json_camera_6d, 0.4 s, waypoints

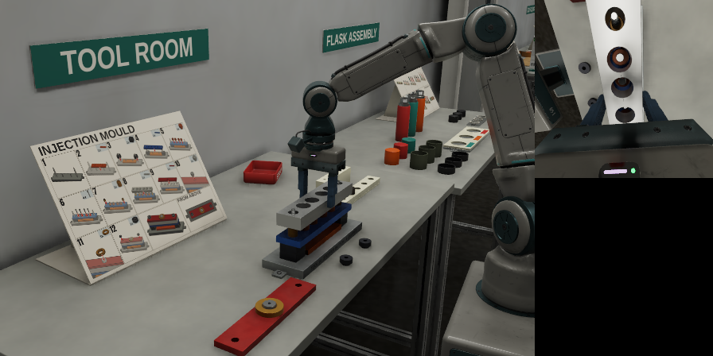R 111 46 1260, 0 95 31, -85 -16 51, 58. Base. Camera 566, 0 -95 -32
{"arm": {"position": [0.111, 0.046, 1.260], "rotation": [-0.534, 0.265, -0.803, -0.845, -0.164, 0.508], "gripper": 0.058}, "base": [0.000, 0.000, 0.000]}

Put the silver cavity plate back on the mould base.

{"arm": {"position": [0.112, 0.054, 1.262], "rotation": [-0.534, 0.264, -0.803, -0.846, -0.164, 0.508], "gripper": 0.048}, "base": [0.000, 0.000, 0.000]}
